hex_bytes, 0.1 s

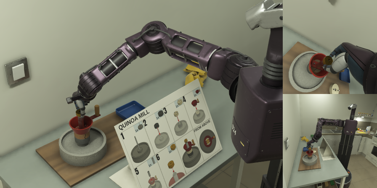R -216 978 1305, 1 100 0, -48 1 88, 14, tips 13 21 104, 12 59 105, 6 37 57, -8 33 52, -17 33 47. Base. Camera 1175, 0 57 82, 100 -1 0

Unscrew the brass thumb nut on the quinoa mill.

7FF8007F1808806592FF58008008008008008007FF8007F08017FF7F0800800800800800800
